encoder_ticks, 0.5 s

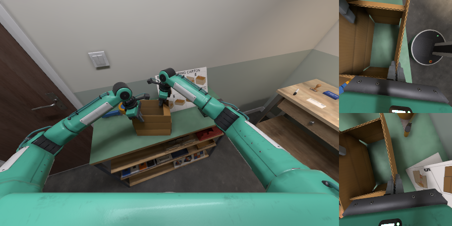R joints 65 4 -59 66 64 -92 -38, 683 62 170, -1 24 -97, 100 0 -1, 2. L joints 51 40 -53 109 72 -95 -32, 548 163 172, 1 -24 -97, -100 -1 -1, 2. Torso joints 752. Base. Head 0 48. Camera 135 2 691, 67 0 -75, 0 -100 0
2788,2094,1374,2800,2771,997,1618,2,2633,2504,1446,3290,2872,964,1681,2,752,0,0,2048,2048,2595

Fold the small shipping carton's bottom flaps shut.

2786,2095,1372,2807,2764,999,1632,32,2633,2505,1446,3286,2876,965,1674,32,752,0,0,2048,2048,2594
